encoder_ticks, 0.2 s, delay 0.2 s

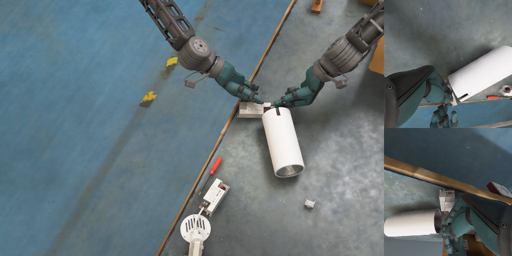R joints 45 3 -83 58 108 -33 130, 473 238 68, 19 98 4, -33 11 -94, 2, tips 15 34 125, 16 59 125, 7 44 74, -10 40 66. L joints 17 73 -58 103 95 -21 133, 462 297 66, 60 -77 -22, 13 -17 98, 0, tips 15 -42 125, 16 -52 126, 7 -44 68, -10 -41 61. Torso joints 409. Base. Camera 1242 498 1352, -42 -27 -87, -42 90 -8
2561,2078,1106,2712,3275,1677,3524,2,15,34,125,16,59,125,7,44,74,-10,40,66,2242,2882,1387,3221,3130,1804,3557,0,15,-42,125,16,-52,126,7,-44,68,-10,-41,61,409,0,0,2048

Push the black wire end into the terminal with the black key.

2594,2092,1078,2735,3203,1672,3427,2,15,35,124,16,60,126,7,44,74,-10,40,65,2241,2882,1387,3222,3130,1804,3558,0,15,-49,123,18,-44,123,6,-44,68,-10,-41,61,409,0,0,2048
